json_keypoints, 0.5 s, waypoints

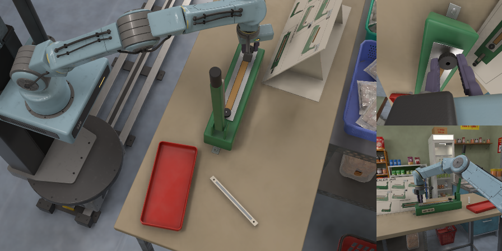R 649 301 99, 0 0 -100, 87 49 0, 27. Base. Camera 823 -599 1329, -18 42 -89, 94 34 -3
{"arm": {"points": [648.8, 300.5, 219.1, 628.6, 289.5, 99.1, 669.2, 312.2, 99.2]}, "base": [0.0, 0.0, 0.000]}

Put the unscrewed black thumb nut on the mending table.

{"arm": {"points": [638.2, 309.5, 235.6, 618.8, 304.4, 115.5, 658.2, 315.1, 115.7]}, "base": [0.0, 0.1, 0.000]}
